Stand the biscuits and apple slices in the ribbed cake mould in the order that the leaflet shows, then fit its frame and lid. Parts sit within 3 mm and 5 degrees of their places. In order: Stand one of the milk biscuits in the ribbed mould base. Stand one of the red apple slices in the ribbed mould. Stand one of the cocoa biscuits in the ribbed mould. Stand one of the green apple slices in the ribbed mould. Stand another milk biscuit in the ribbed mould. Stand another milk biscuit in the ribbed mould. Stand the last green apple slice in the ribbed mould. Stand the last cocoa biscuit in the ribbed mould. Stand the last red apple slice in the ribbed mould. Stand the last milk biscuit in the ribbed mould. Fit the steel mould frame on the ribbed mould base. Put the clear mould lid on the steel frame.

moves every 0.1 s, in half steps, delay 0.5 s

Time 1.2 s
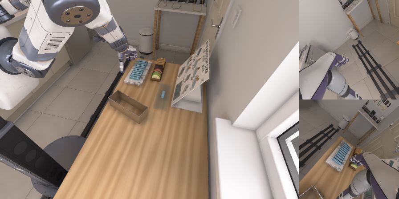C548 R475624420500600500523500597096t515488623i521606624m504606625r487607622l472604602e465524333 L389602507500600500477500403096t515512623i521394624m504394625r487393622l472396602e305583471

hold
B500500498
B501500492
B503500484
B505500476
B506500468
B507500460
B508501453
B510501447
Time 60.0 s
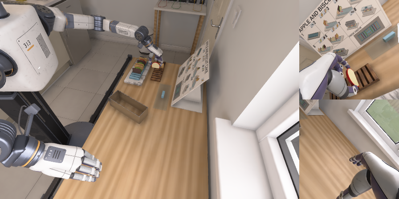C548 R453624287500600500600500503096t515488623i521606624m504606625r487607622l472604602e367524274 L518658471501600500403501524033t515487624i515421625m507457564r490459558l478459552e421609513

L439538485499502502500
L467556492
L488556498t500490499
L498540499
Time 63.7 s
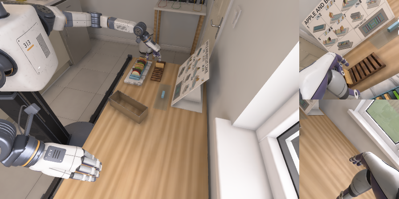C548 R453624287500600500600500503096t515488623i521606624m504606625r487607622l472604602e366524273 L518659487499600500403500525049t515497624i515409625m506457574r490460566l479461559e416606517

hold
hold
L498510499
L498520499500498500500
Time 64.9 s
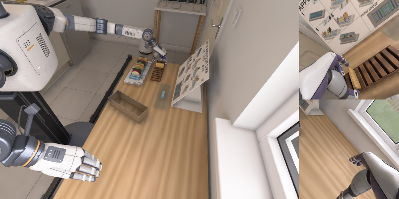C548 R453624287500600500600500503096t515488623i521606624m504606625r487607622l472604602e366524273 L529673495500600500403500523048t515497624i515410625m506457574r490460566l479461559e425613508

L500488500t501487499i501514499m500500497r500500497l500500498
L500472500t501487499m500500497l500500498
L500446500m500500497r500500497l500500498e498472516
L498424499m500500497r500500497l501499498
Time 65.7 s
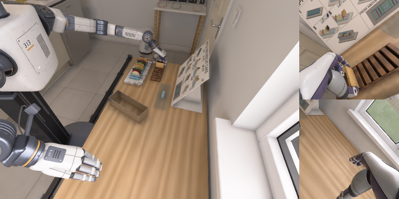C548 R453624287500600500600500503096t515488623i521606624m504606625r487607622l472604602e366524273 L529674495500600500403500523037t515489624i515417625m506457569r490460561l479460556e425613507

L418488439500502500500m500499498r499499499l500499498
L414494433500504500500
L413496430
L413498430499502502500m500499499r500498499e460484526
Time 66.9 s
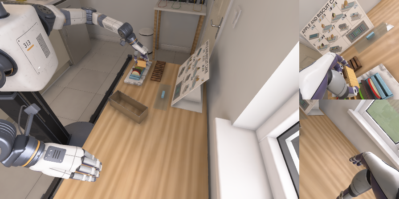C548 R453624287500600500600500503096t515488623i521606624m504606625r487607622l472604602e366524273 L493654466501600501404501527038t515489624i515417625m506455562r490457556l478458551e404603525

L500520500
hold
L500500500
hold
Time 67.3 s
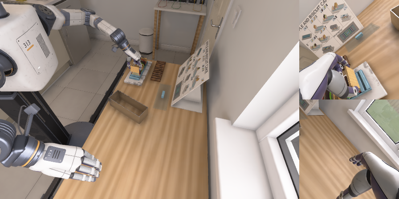C548 R453624287500600500600500503096t515488623i521606624m504606625r487607622l472604602e366524273 L484660459500600500404500528038t515489624i515417625m506455562r490457556l478458551e402606525

Lt502487499
hold
L500502500
L502508501
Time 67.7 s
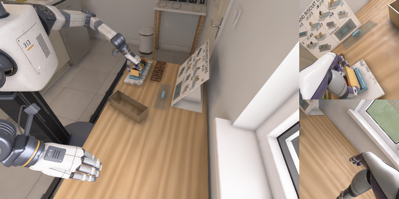C548 R453624287500600500600500503096t515488623i521606624m504606625r487607622l472604602e366524273 L483666458500600500404500528038t515489624i515418625m506455562r490457556l478458551e401608524

L502514501
L500518500
L500520500
L500518500
L500514500t500493500i500506500
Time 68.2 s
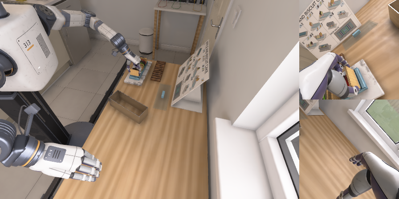C548 R453624287500600500600500503096t515488623i521606624m504606625r487607622l472604602e366524273 L483666458500600500404500528038t516489625i515418625m506455562r490457556l478458551e401607524

L500508500t500501500i500499500
L500504500t500502500i500498500
L500502500t500504500i500496500
L500496500t500507500i500493500m500501503r500501502l500501501
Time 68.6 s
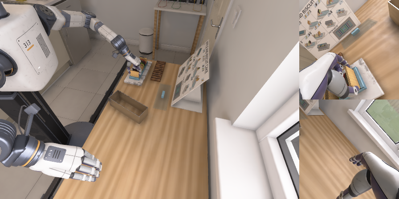C548 R453624287500600500600500503096t515488623i521606624m504606625r487607622l472604602e366524273 L483670459500600500404500528037t516489625i515418625m506455562r490457556l478458551e401609524

L500484500t499507500i500493500m500501506r500503503l501503503
L500460500t499504500i500496500m500500507r500501505l501502505
L500436500m500500506r500501503l500501503
L500426494500504500500t499510500i500490500m500500505r500499505l500500502
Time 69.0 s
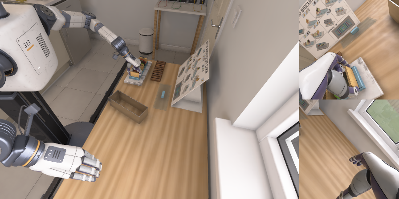C548 R453624287500600500600500503096t515488623i521606624m504606625r487607622l472604602e366524273 L483672459500600500404500528040t516491625i515416625m506455562r490457556l478458551e401610523

L499432480500514500500t500510500m500501504r500501505l500500502
L497452463500530500500m500501503r500501505
L496476443500546500500e530494490
L495492428500558500500l500500502
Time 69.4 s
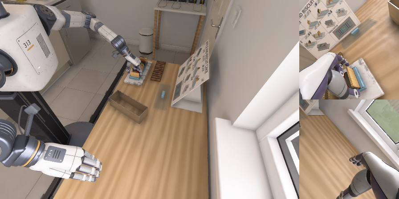C548 R453624287500600500600500503096t515488623i521606624m504606625r487607622l472604602e366524273 L483668459500600500404500528050t516498625i515409626m506456568r490459559l479461554e401608524

L495498419499564502500
L492500414499568502500
L492500415500568500500l501500501
L492500415500568500500
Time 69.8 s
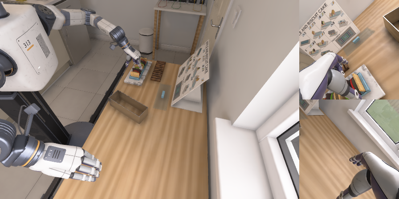C548 R453624287500600500600500503096t515488623i521606624m504606625r487607622l472604602e366524273 L483655455500600500407500538064t515507625i515400625m506456573r490460565l478461557e403604525

L494500414498570499500
L495500412498570499500l500500501
L494500414500570500500
L492500414500570500500
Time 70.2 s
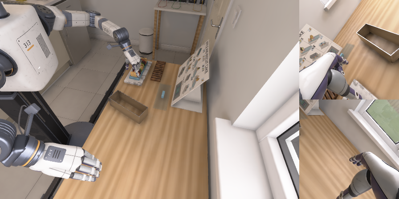C548 R453624287500600500600500503096t515488623i521606624m504606625r487607622l472604602e366524273 L481653438500600500433500575064t515508624i515400626m506457574r490460566l478461558e413606519

L492500414500570500500
L492500414500568500500e566500405
L493500416500566500500e561492401
L495510430500556500500
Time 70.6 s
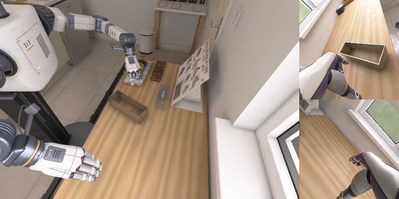C548 R453624287500600500600500503096t515488623i521606624m504606625r487607622l472604602e366524273 L480654420500600500477500597064t515508624i515400626m506457574r490460566l479461559e426610508

L495526445500544500500
L496536464500530500500
L498534484500514500500
L499524497
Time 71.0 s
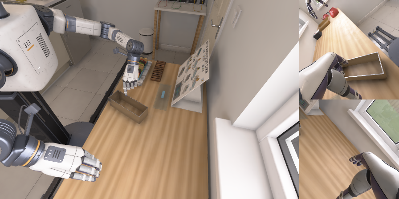C548 R453624287500600500600500503096t515488623i521606624m504606625r487607622l472604602e366524273 L478654402500600500527500596064t515508624i515400626m506457574r490460566l479461560e441612490

hold
L500502500
hold
hold
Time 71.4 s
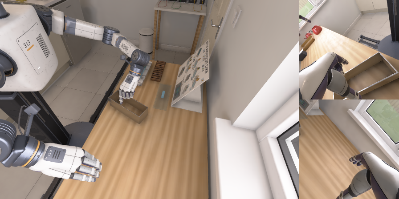C548 R453624287500600500600500503096t515488623i521606624m504606625r487607622l472604602e366524273 L477658390500600500558500582064t515508624i515400626m506457574r490460566l479461560e448613473

Lm500500501
Lt500501499i502497499m499499512
Lt500503499i506495499m498490532
Lt500504499i507494499m499462547
Lt500504499i507494498m500440538
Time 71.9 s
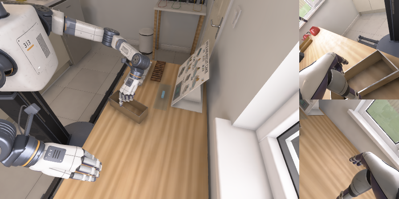C548 R453624287500600500600500503096t515488623i521606624m504606625r487607622l472604602e366524273 L477661389500600500559500581064t515508624i515400626m506457574r490460566l479461560e447614472

Lm502454520
Lm502473502
Lm501489500
hold
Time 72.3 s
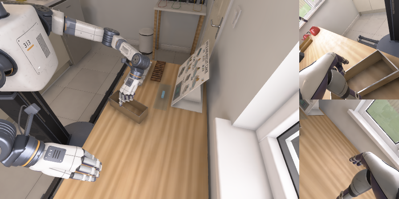C548 R453624287500600500600500503096t515488623i521606624m504606625r487607622l472604602e366524273 L477661390500600500559500581068t515509624i519399626m505454596r490460566l479461560e447614472

hold
hold
hold
hold
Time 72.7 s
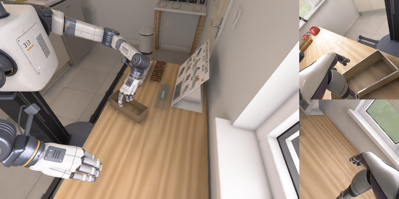C548 R453624287500600500600500503096t515488623i521606624m504606625r487607622l472604602e366524273 L477661390500600500559500581096t515512623i524398626m506400625r490460566l479461560e447614472

L500510500
L499522502t500495502i500501500m500505500
L499538502t500490503i499500500m500502500l500500499
L502546501t500491501i500501499m500504499l501500500
L500542500t500488500i500506499m500511500
L500528500
L500516500t500505499i500494498m500512500
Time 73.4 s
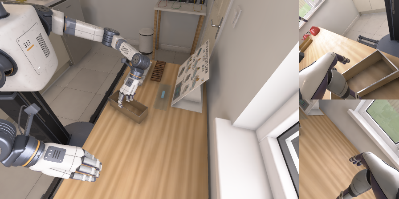C548 R453624287500600500600500503096t515488623i521606624m504606625r487607622l472604602e366524273 L477662390500600500559500581096t515512623i524398626m507394626r490460566l479461560e447614472

Lt500496501i500495500m500499500r500500499l500500499
Lt500485502i500501502m500502500r500500497l500500498
Lt500476501i500510502m500506500l500500497
L500500500t500480501i500509502m500509500r500500497
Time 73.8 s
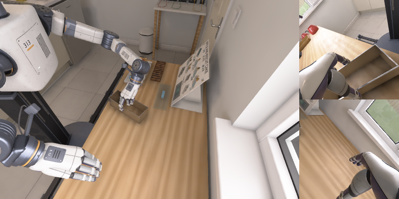C548 R453624287500600500600500503096t515488623i521606624m504606625r487607622l472604602e366524273 L477670390500600500559500581085t515502625i523402627m506400625r490460566l479461560e446618471

Lt501480500i499511502m500511500r500500497l501500497
Lt501480500i500508501m500511499r500500497
L500498500r500500497l501499498
L500490500r500500497l500500498
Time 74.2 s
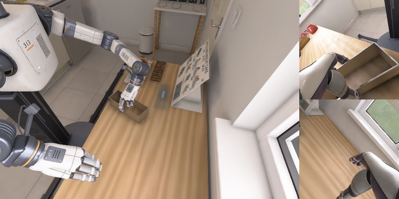C548 R453624287500600500600500503096t515488623i521606624m504606625r487607622l472604602e366524273 L477672390500600500559500581084t515502625i523399626m506406625r490460566l479461559e446619471

L500478500
L500454500r500499497l500500498
L500434500e513466511
L500418500
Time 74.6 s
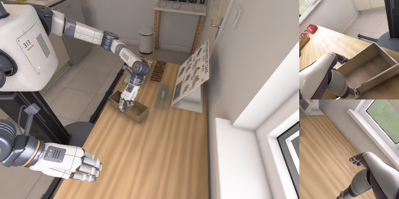C548 R453624287500600500600500503096t515488623i521606624m504606625r487607622l472604602e366524273 L477672390500600500558500581079t515499625i523403627m507406626r490460561l479461555e446619471

L499414502500498500500r499499499l500499499
L501424513500492500500
L504448529500484500500
L506472552500470500500i499505501r500498499l500499499
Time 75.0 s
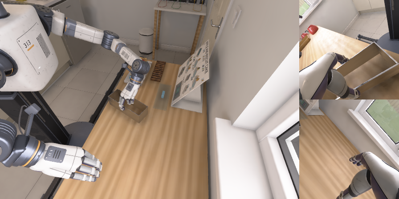C548 R453624287500600500600500503096t515488623i521606624m504606625r487607622l472604602e366524273 L477668390500600500559500581078t515498625i524404627m507406625r491460558l479461553e446618472

L509486567500460500500
L512496582500452500500
L512498586498448499500
L511498588498446499500e441490589
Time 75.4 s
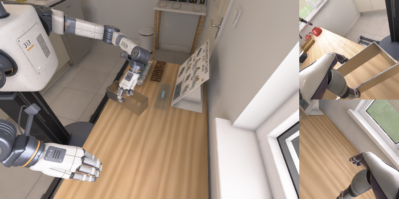C548 R453624287500600500600500503096t515488623i521606624m504606625r487607622l472604602e366524273 L477651391500600500557500582078t515498625i524404626m507406625r490459557l479459552e448610475

L511498588500448500500e438484583
L511498590499448502500e437484575
L511498590500446500500
L513498590500446500500
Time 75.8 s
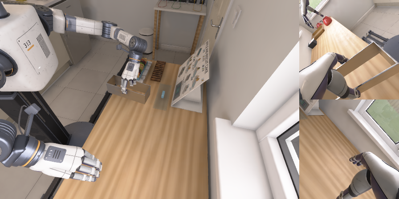C548 R453624287500600500600500503096t515488623i521606624m504606625r487607622l472604602e366524273 L479648404500600500533499595078t516498625i523404626m507406625r490457556l478458551e442609490

L511498590500446500500
L511498588500446500500
L511498590502446501500
L511498588500448500500
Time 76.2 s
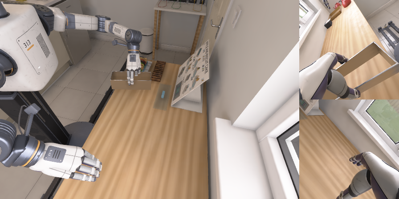C548 R453624287500600500600500503096t515488623i521606624m504606625r487607622l472604602e366524273 L482648422500600500495500600078t516498625i523404626m507406625r490457556l478458551e429607507

L513498590500446500500
L511496590500446500500
L511498590502446501500
L511498588503448499500
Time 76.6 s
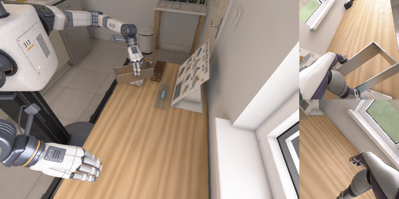C548 R453624287500600500600500503096t515488623i521606624m504606625r487607622l472604602e366524273 L484648442500600500456500590078t516498625i523404626m507406625r490457556l478458551e415604519

L511498583501450498500
L510502570500458500500
L508508552500468500500
L504516529500482500500
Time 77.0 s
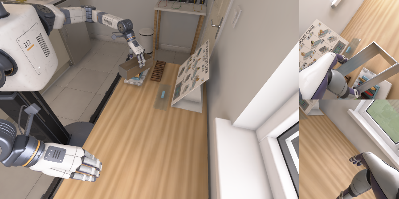C548 R453624287500600500600500503096t515488623i521606624m504606625r487607622l472604602e366524273 L487648460500600499425500566078t516498625i523404626m507406625r490457556l478458551e403599526

L499520513500492500500
L499512502
Lt499480500i501506501m499511500
hold
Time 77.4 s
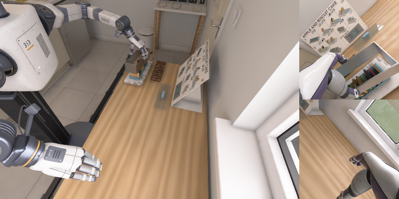C548 R453624287500600500600500503096t515488623i521606624m504606625r487607622l472604602e366524273 L489648477500600500407500536078t516498625i523404626m507406625r490457556l478458551e396596529

hold
L500502500502500501500
L499508502e502496501
L497518501e502496501
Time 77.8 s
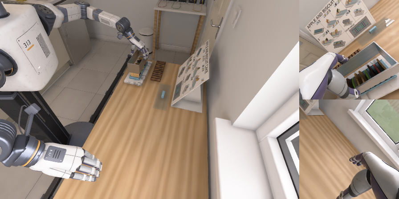C548 R453624287500600500600500503096t515488623i521606624m504606625r487607622l472604602e366524273 L489652481500600499404500528078t516498625i523404626m507406625r490457556l478458551e394596529

L499524502
L500530500
L500530500t502481500
L498526499
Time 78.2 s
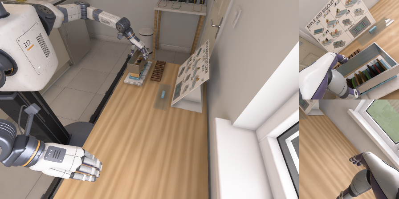C548 R453624287500600500600500503096t515488623i521606624m504606625r487607622l472604602e366524273 L489652481500600500404500528078t514498625i524404626m506406626r490457556l478458551e395596529

L498522499
L498520499
L500518500
L500516500
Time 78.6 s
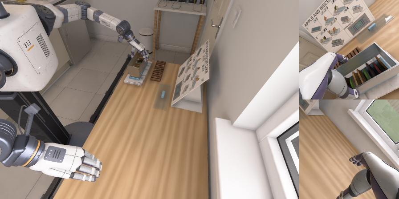C548 R453624287500600500600500503096t515488623i521606624m504606625r487607622l472604602e366524274 L489657482500600500404500528078t514498625i524404626m506406626r490457556l478458551e395597529

L500514500
L500510500
L500508500t500485500i499504501m500509500
Lt500495500i500501500m500503500
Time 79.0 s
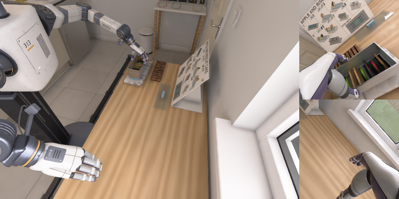C548 R453624287500600500600500503096t515488623i521606624m504606625r487607622l472604602e366524274 L489663482500600500404500528078t516498625i524404626m506406626r490457556l478458551e396598529

Lt500501500i500499500m500499500
Lt500503500i501497500m500497500
Lt500504501i500496500m500495500
Li500498500m500496500
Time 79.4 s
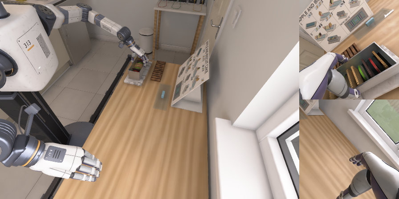C548 R453624287500600500600500503096t515488623i521606624m504606625r487607622l472604602e366524274 L489666482500600500404500528078t516498625i524404626m506406626r490457556l478458551e396600528

hold
hold
L500500500
L500490500t501497500
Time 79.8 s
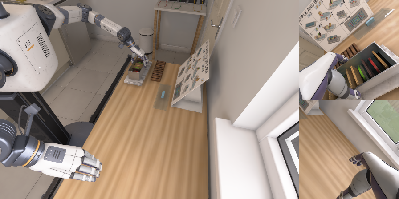C548 R453624287500600500600500503096t515488623i521606624m504606625r487607622l472604602e366524273 L489667482500600500404500528084t515501625i524400626m506404626r490457556l478458551e396600528

L498474499i500502501
L501450498
L502432494t500502500m500498500r500500501l500500501
L512438481t499504500r500502504l500501504
L524456466t499505499r500501503l500501503
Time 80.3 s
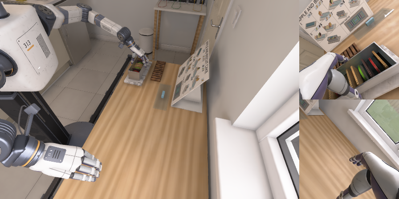C548 R453624287500600500600500503096t515488623i521606624m504606625r487607622l472604602e366524273 L489667482500600500404499528091t515505625i524398625m506401626r490457556l478458551e396600528

L539482442i500498499r500502506l501502505
L553498424500498500500t500497500i500500499m500505500r500501507l501502506
L558508411t500490500i500506499m500511500
L562508406500496500500t500489500m500511500e588532444
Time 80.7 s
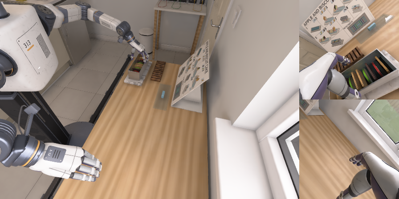C548 R453624287500600500600500503096t515488623i521606624m504606625r487607622l472604602e366524273 L490656481500600500404500528088t516503625i524401627m506400626r490457556l478458551e395597529

L562510406t500491499m500511499
L561510408t500491500i500506499m500512500
L559510407501498498500t500490500i500509500m500512500
L561508408t500489500i500510500m500512500
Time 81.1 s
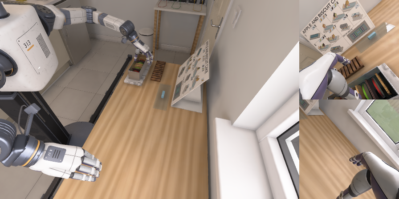C548 R453624287500600500600500503096t515488623i521606624m504606625r487607622l472604602e366524274 L498652468500600500404500527087t515505625i523404627m506401626r490460564l479461558e405601525

L562508406501498498500t500491500i500510500m500505500
L561510408t500498500i500510500m500504500e565506414
L557516413499498497500t500498500i500505500
L548526424i500501500
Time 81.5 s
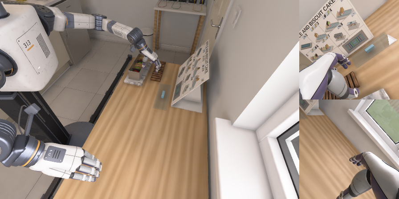C548 R453624287500600500600500503096t515488623i521606624m504606625r487607622l472604602e366524273 L511654448499600500403499526063t515492625i523411626m506417625r490460566l479461560e423608512

L536544445500498500500t500491499i500503499m500505499r500500499l500499499
L521558467t500497499m500502499r500501500l500499500
L509554488t500499500i500502500m500499500
L503538497r500500501l500500501
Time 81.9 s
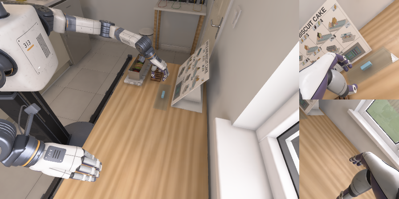C548 R453624287500600500600500503096t515488623i521606624m504606625r487607622l472604602e366524273 L524657429500600500403500525044t515483625i523424626m506425626r490460566l479461560e438611494

L499518502
L498506499
L500500500
hold
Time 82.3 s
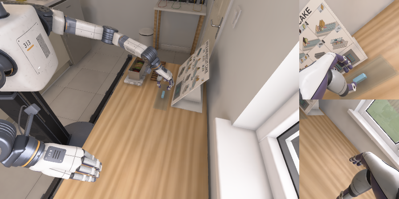C548 R453624287500600500600500503096t515488623i521606624m504606625r487607622l472604602e366524273 L531666419499600500403499524035t515478624i523427625m506429625r490460566l479461559e445614480

L500502500t500494500i500506500m500505500
L500508500
L500518500i500506500m500505500
L500532500t500495500i500505500m500505500
L500542500t500499500i500502500m500501500
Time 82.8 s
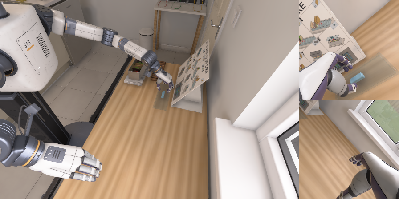C548 R453624287500600500600500503096t515488623i521606624m504606625r487607622l472604602e366524273 L531669419500600500403500524039t515480624i523426626m506426625r490460566l478461560e444616478

L500538500t501493499i500505499m500504499r500500498l500500498
L502526501t500495500i500505500m500505500r499500500l501500500
L500512500r499500500
Lt499498500m500504500r500500501l500500501
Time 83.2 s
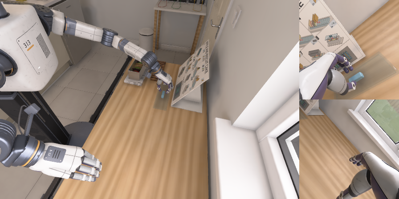C548 R453624287500600500600500503096t515488623i521606624m504606625r487607622l472604602e366524273 L531672419500600500403500523028t515474624i523432626m506431625r490460566l478461560e444617478

L500500500t500496499i500503499m500502499
Lt501489497i499506498m500505498r500500497l500500498
Lt502484495i499509497m500507497r500500497
L500498500r500500497l501500497
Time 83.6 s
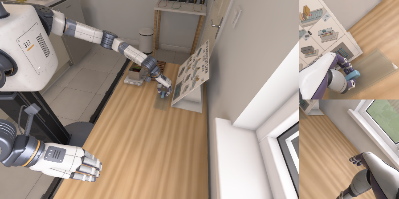C548 R453624287500600500600500503096t515488623i521606624m504606625r487607622l472604602e366524273 L531679419500600500403500524017t515469624i524438625m506436625r490460566l479461559e443620476

L500490500t501484495i499509497r500500497l501499497
L500478500m499507498e505486508
L500454500r500500497l501500498e508476514
L500434500m499507497r500500497l500500498e507472515
L501414498e509466516
